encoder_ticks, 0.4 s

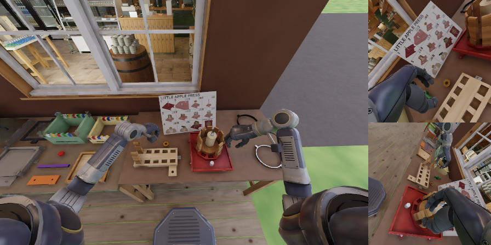R joints 66 38 -54 100 71 -104 -61, 410 -250 272, 2 0 -100, 26 97 0, 21, tips 15 29 124, 23 65 125, 7 65 125, -10 40 66, -22 39 59. L joints 57 40 -81 97 35 -64 7, 513 162 197, 1 0 -100, -92 40 -1, 33, tips 15 -23 124, 24 -71 126, 6 -71 125, -10 -40 66, -21 -39 59. Torso joints 722. Base. Camera 111 -2 800, 65 -2 -76, -2 -100 0
2801,2477,1430,3188,2859,867,1351,21,15,29,124,23,65,125,7,65,125,-10,40,66,-22,39,59,2697,2502,1127,3153,2449,1319,2132,33,15,-23,124,24,-71,126,6,-71,125,-10,-40,66,-21,-39,59,722,0,0,2048

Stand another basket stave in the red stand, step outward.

2801,2477,1430,3187,2859,867,1351,21,15,28,124,23,65,125,6,65,125,-10,40,66,-22,40,59,2811,2455,1137,3123,2369,1329,2176,33,15,-23,125,24,-70,125,6,-71,126,-10,-40,66,-22,-39,59,722,0,0,2048
